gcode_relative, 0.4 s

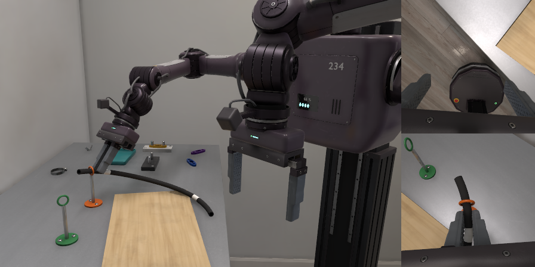R 561 -359 94, 63 12 -76, 18 -98 0, 11. L 489 124 168, 0 0 -100, 0 -100 0, 110. Camera 884 448 407, -61 -75 -25, -77 63 1

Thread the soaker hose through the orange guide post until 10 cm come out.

T1 G91 G1 X4.7 Y-0.2 Z-0.1 A0.6 B-1.9 C2.5 S7.5
